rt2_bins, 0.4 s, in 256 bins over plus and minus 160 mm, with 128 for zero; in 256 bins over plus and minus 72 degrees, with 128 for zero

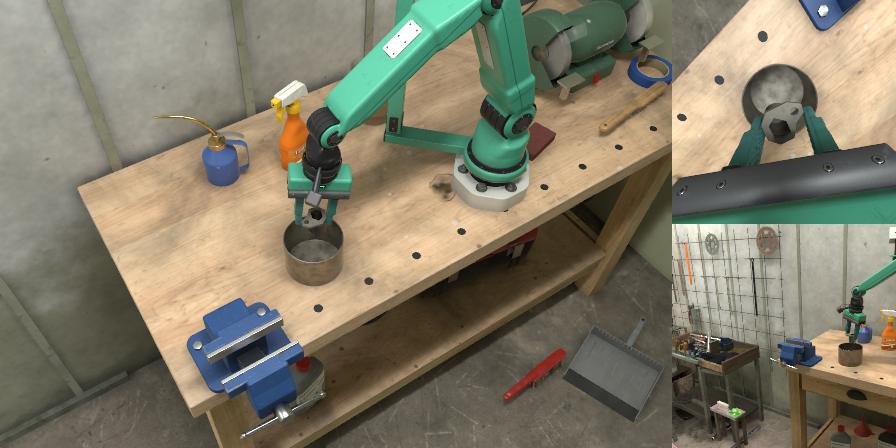R 301 -331 147, 9 -10 -99, 30 -95 13, 47. Camera 1057 -116 1119, -61 -14 -78, -22 97 0

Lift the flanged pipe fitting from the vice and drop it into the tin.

0 129 128 106 128 128 128 170
